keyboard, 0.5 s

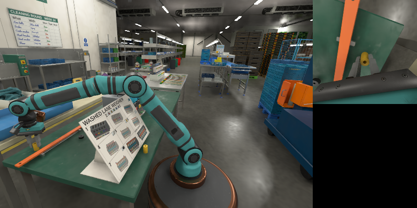R -644 499 683, 0 100 0, -97 0 -26, 23. Base. Camera 531, 1 34 94, 100 -2 0

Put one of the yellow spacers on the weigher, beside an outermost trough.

> d40 r55 w38 x9
